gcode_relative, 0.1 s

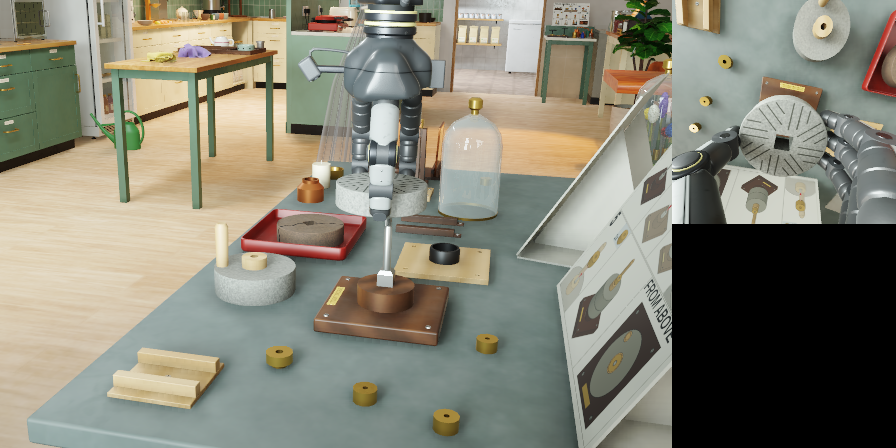R 680 10 971, -1 0 -100, 12 99 0, 103, tips 0 -65 176, 30 54 178, 0 61 178, -30 54 178. Camera 588 -851 1190, 4 95 -30, 100 -4 2

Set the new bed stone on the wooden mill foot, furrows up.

G91 G1 X1.6 Y0.2 Z-0.1 A0.0 B0.0 C0.0 S87.5
